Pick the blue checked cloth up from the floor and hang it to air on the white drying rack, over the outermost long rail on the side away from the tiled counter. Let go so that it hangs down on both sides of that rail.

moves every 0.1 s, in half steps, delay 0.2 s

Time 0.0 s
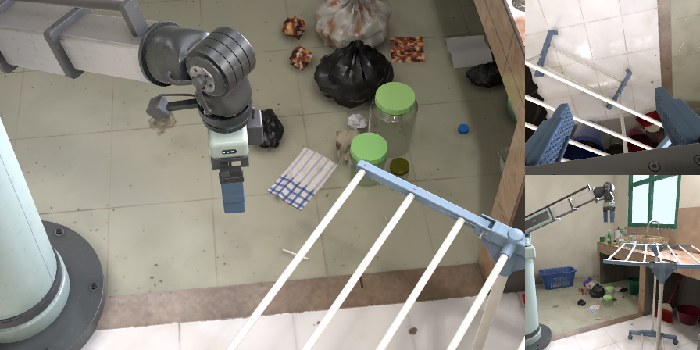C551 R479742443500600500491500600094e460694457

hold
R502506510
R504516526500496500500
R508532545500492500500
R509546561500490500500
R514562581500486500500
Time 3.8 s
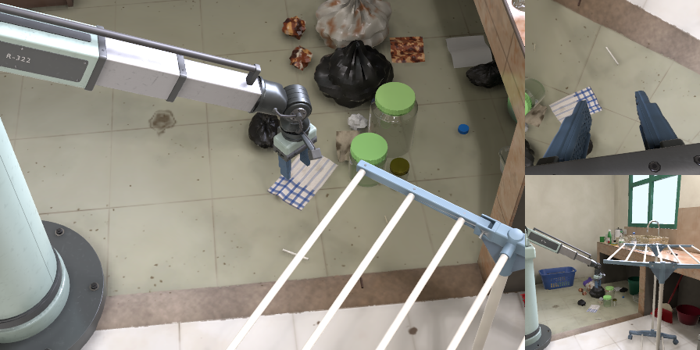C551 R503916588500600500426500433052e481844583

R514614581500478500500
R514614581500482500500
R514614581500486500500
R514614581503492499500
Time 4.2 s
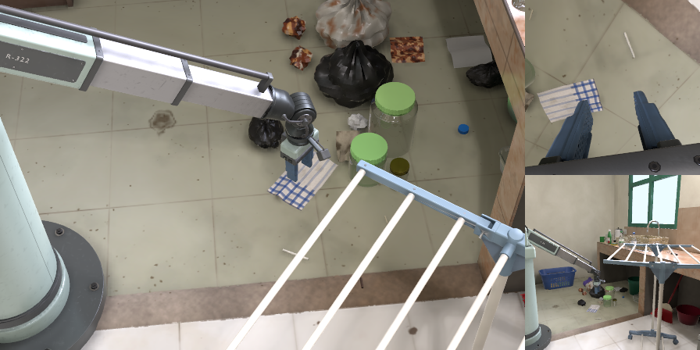C551 R506939605500600499438499421049e485865598

R513614583501496498500
R513602574500498500500
R510586566
R508566550
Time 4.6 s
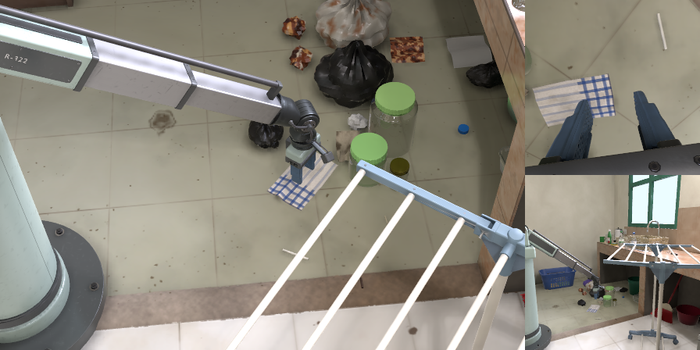C551 R508963622500600500443500418049e489888613

R507552538
R505528522
hold
R499502502
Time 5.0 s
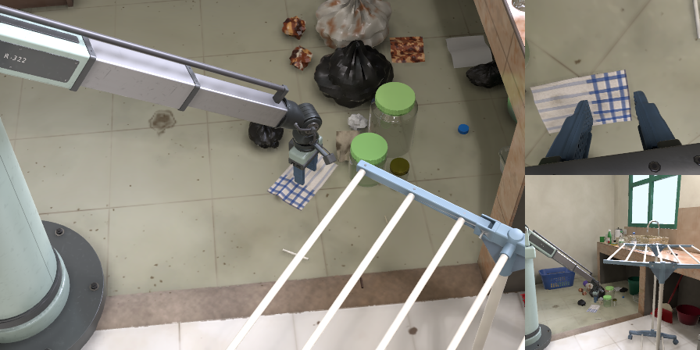C551 R510976632500600499443499418049e492902624

hold
R500500500
R495508506
R485522513
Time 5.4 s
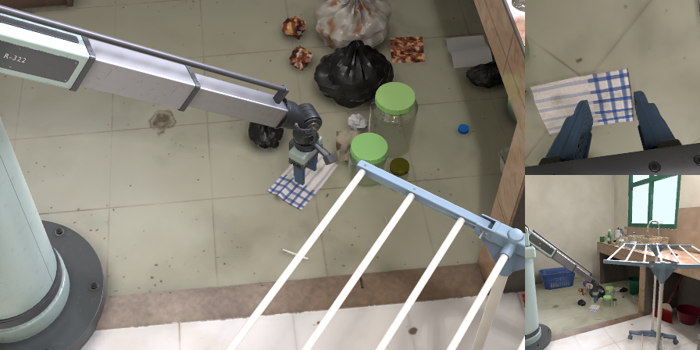C551 R510977632500600500443500418049e492904625

R474542523
R464560532
R463576534
R469582530
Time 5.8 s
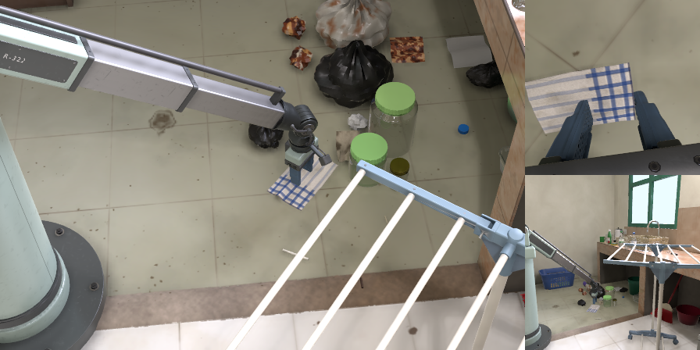C551 R506983636500600500443500418049e490908627

R478580519
R489568510
R496554505
R497542501
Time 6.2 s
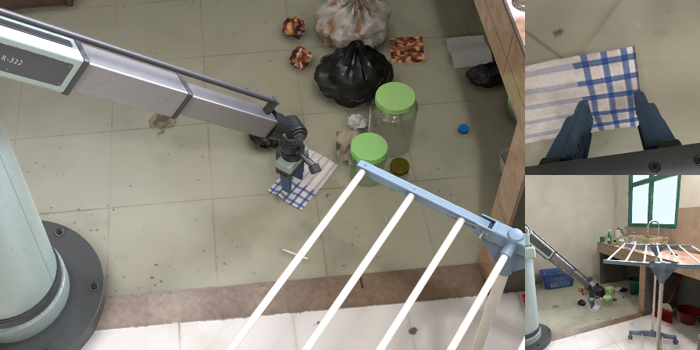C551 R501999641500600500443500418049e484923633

R497530501
R500524500
R502514501
hold
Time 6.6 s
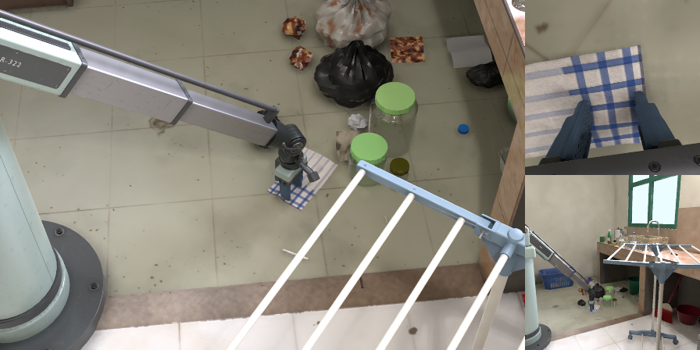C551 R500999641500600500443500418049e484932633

R500504500
hold
R500504500500500500493
R502504501
R503506503501500498490
R504506506501500498490
R506506507500500500490
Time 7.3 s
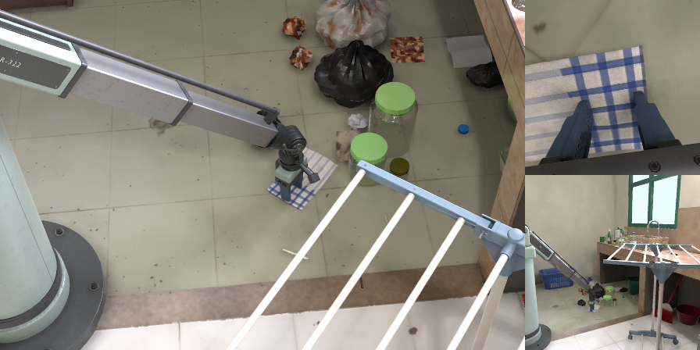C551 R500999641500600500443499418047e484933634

R506506507500500500490
R506506507500500500490
R506506507501500498490
R506506507501500498490
